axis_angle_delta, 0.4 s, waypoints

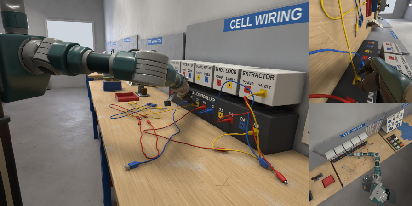R 597 -507 75, 59 -54 -60, 68 73 1, 7, tips 15 33 125, 16 65 126, 7 45 64, -10 43 56, -22 42 51. Base. Camera -406 -773 339, 87 42 -25, 44 -90 1

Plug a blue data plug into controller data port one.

position: 0.3 8.7 2.3; rotation: -0.33 -0.45 0.83 9.9; gripper: 1.3; thumb: 0.0 -0.6 0.0; index: -0.1 0.1 -0.1; middle: -0.1 -0.1 0.9; ring: 0.0 -0.2 0.6; little: 0.1 -0.4 0.6
base: -0.1 0.0 0.0
